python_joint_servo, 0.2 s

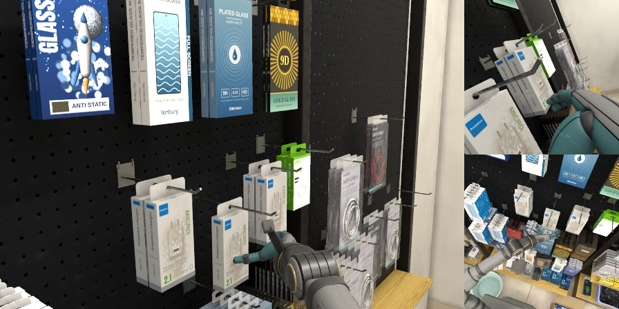R joints 100 -56 63 105 47 25 79, 559 -76 1188, 95 -2 -31, -1 -100 4, 81, tips 13 -22 97, 18 101 97, 4 101 99. Torso joints 461. Camera 100 545 1510, 63 -76 -18, -77 -64 -2
arm.servo_j([1.751, -0.973, 1.104, 1.835, 0.824, 0.439, 1.377])
arm.gripper.move(0.081)
arm.move_thumb(0.013, -0.022, 0.097)
arm.move_index(0.018, 0.101, 0.097)
arm.move_middle(0.004, 0.101, 0.099)
torso.move(0.461)

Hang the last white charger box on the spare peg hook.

arm.servo_j([1.819, -0.977, 1.151, 1.772, 0.831, 0.445, 1.405])
arm.gripper.move(0.080)
